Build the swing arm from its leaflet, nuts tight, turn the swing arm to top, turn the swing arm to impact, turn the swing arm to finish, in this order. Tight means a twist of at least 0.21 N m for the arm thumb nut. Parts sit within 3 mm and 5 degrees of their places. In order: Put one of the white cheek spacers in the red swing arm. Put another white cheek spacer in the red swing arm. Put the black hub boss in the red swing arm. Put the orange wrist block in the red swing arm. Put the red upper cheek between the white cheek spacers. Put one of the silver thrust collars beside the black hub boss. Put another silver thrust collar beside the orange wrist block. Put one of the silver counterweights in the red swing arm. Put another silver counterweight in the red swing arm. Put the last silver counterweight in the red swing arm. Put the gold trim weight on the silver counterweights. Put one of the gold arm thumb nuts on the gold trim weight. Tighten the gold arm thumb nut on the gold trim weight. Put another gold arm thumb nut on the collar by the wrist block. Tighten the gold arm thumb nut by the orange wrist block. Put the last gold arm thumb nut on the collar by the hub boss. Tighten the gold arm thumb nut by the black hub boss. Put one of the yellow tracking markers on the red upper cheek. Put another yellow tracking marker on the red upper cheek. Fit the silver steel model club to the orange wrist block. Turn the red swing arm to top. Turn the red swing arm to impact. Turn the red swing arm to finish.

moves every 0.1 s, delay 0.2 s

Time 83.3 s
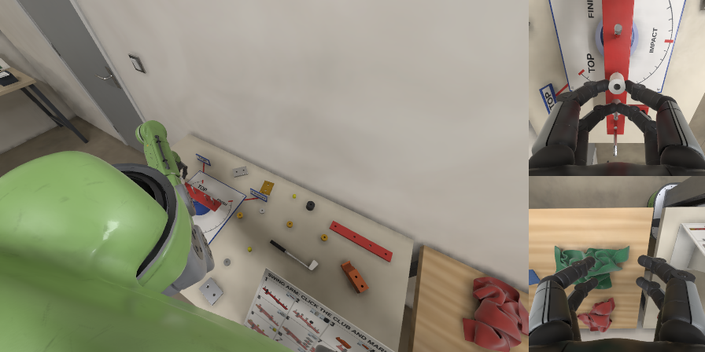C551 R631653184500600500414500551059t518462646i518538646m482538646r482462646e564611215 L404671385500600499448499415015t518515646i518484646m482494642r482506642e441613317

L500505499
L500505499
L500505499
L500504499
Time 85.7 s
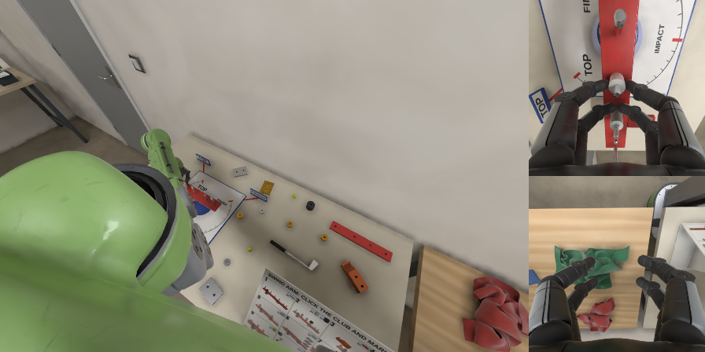C551 R631653184500600500414500551059t518462646i518538646m482538646r482462646e564611215 L405679384500600499448499415022t518518646i518481646m482491643r482509643e441615317

L541470494t500507500m500486502r500514502
L557479493m500492501r500508501
L563488494m500495501r500504501
L566497494r500503501
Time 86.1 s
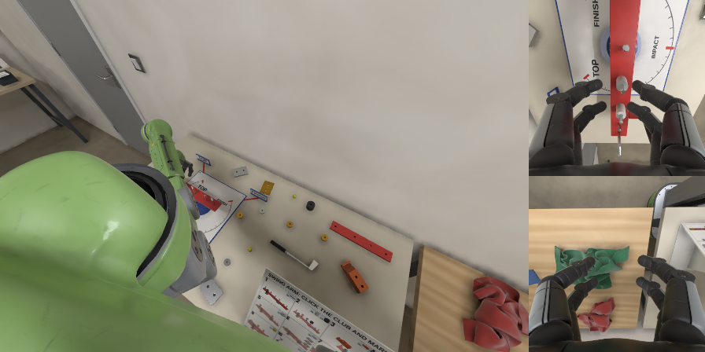C551 R631653184500600500414500551059t518462646i518538646m482538646r482462646e565611215 L415666384500600500448500415043t518529646i518471647m482474646r482526646e449613313

L566502494
L565506493
L564507494
L564508494500500499500e521506490
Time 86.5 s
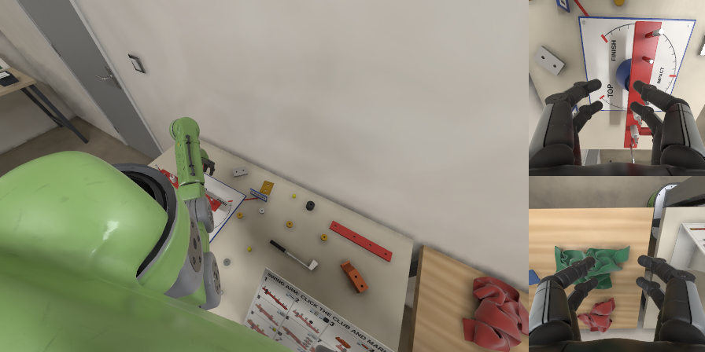C551 R631654184500600500414500551059t518462646i518538646m482538646r482462646e564611215 L441665382499600500448499415044t518530647i518470647m482470646r482530647e459614307

L565509493e520506492
L565510493e519504494
L565509494e519501497
L564509494e519501500
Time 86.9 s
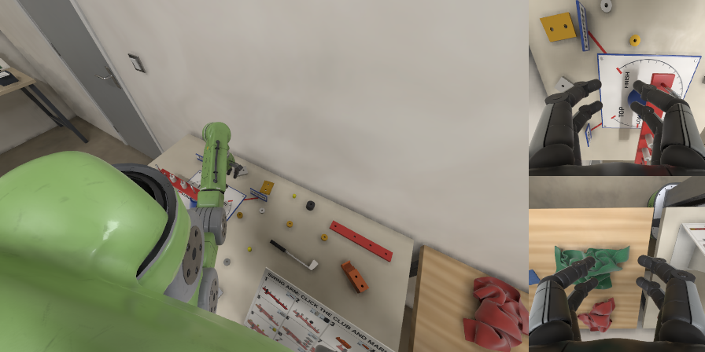C551 R631653184500600500414500551059t518462646i518538646m482538646r482462646e564611215 L465667380499600500448499415044t518530647i518470647m482470646r482530647e466615304

L564508494e519500502
L564508494e521499504
L564509493e522498506
Re500499500 L564509493e524498508
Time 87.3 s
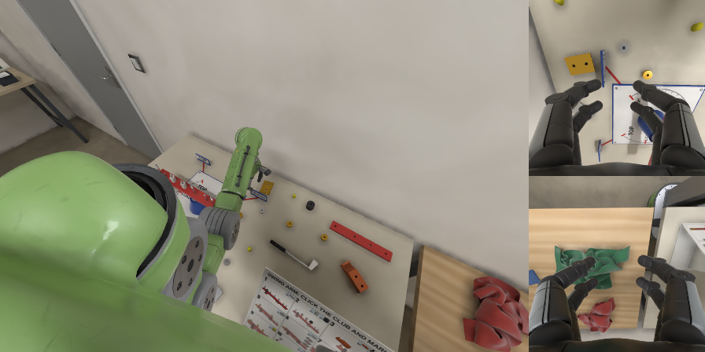C551 R631653184500600500414500551059t518462646i518538646m482538646r482462646e564611215 L491671378499600500448499415044t518530647i518470647m482470646r482530647e474616303

L564508494
L563508494
L563508494
L564508494
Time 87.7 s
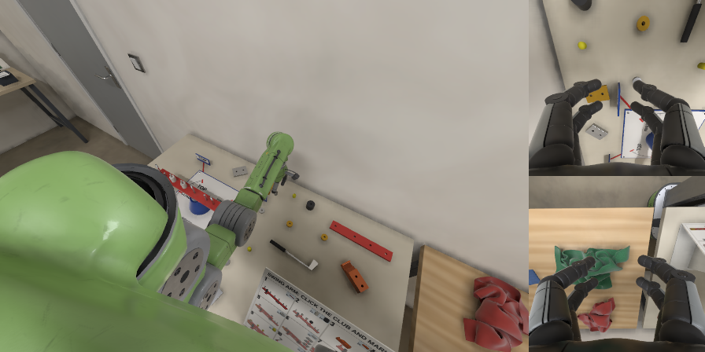C551 R631653184500600500414500551059t518462646i518538646m482538646r482462646e564610215 L518674376499600499448499415044t518530647i518470647m482470646r482530647e484614307

L563508495
L557507495
L549507495
L534510496
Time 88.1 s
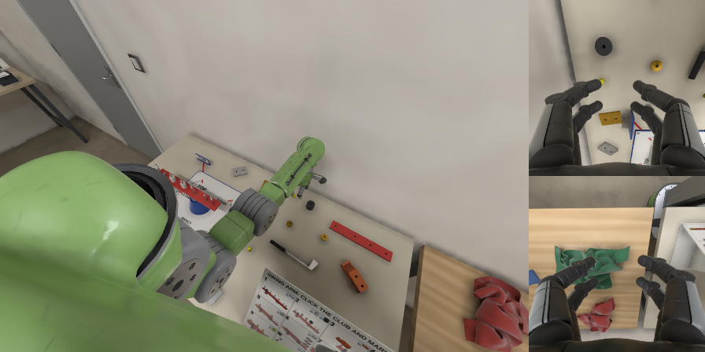C551 R631653184500600500414500551059t518462646i518538646m482538646r482462646e564610215 L547679373499600499448499415044t518530647i518470647m482470646r482530647e501608314

L520512498
L507508499501501499500
hold
hold
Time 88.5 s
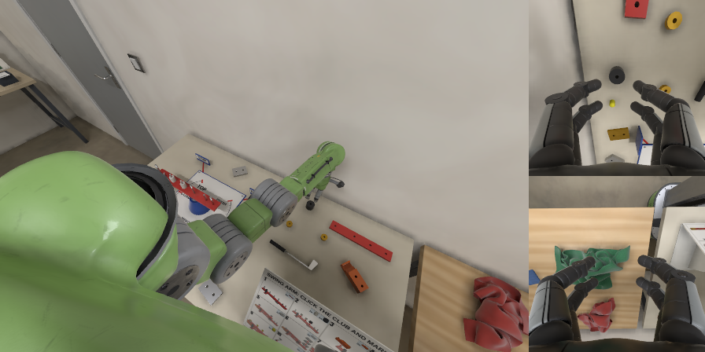C551 R631653183500600500414500551059t518462646i518538646m482538646r482462646e563610215 L560683372499600499448499415044t518530647i518470647m482470646r482530647e508606317

hold
L499500500
hold
R499502500 L499502500
